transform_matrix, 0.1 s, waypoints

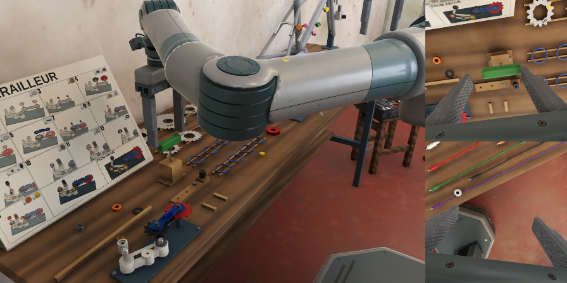R 327 -501 1009, 0 0 -100, -56 -83 0, 128. L 552 443 912, 0 0 -100, 0 -100 0, 84. Base. Camera 3 1075 1323, 49 -74 -46, -83 -56 0
right matrix: 0.825 -0.565 0.002 0.327 -0.565 -0.825 0.002 -0.501 0.001 -0.003 -1.000 1.009; gripper: 0.128
left matrix: 1.000 -0.003 0.000 0.552 -0.003 -1.000 0.000 0.443 0.000 0.000 -1.000 0.912; gripper: 0.084
base: 0.000 0.000 0.000

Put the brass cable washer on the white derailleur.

right matrix: 0.825 -0.565 0.002 0.327 -0.565 -0.825 0.001 -0.500 0.001 -0.002 -1.000 1.009
left matrix: 1.000 -0.011 -0.001 0.541 -0.011 -1.000 -0.001 0.496 -0.001 0.001 -1.000 0.922; gripper: 0.044
